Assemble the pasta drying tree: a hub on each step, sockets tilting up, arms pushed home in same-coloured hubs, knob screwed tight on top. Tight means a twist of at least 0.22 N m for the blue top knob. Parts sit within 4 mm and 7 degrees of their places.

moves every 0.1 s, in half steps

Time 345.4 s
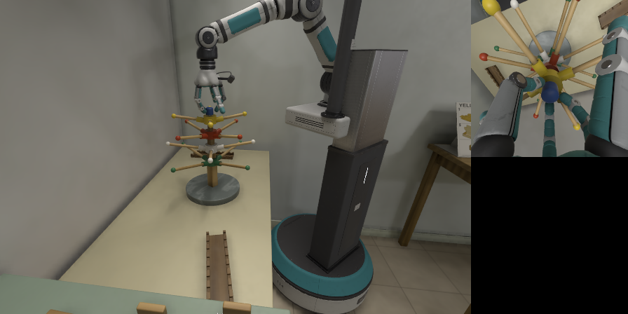C525 R474552475500600500402500479037t500474647i612463630m516521647r484522647l389464631e568459505

R503498501500392500500
R503498501500392500500
R503498501500392500500
R503498501498392501500
R503498501498392501500
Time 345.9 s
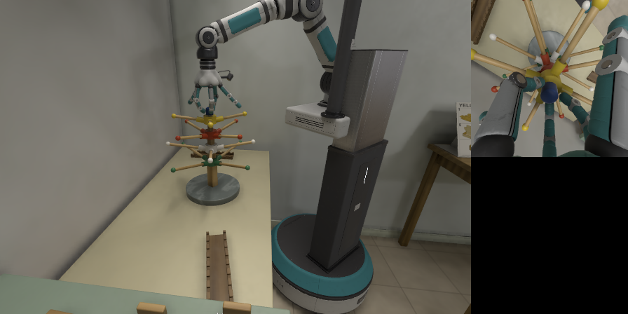C525 R475552475500600500474500403037t500474647i612463630m516521647r484522647l388464630e568459505

R501498502500392500500
R501498502500392500500
R503498501500392500500
R503498501500392500500
R503498501500390500500
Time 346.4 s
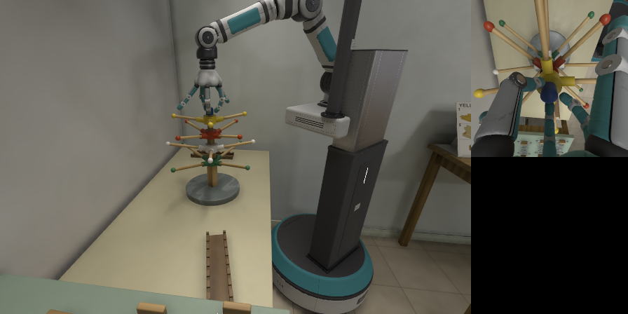C525 R474552475501600500568500427037t500474647i612463630m516521647r484522647l388464630e568459505

R503498501498390501500
R503498501498394501500t500502500m499499500r501499500l499500499
R503498501501406502500t500505500m497496500r503496500
R503498501501422502500t500505500
R503498501500454500500t500505500m497496500r503496500
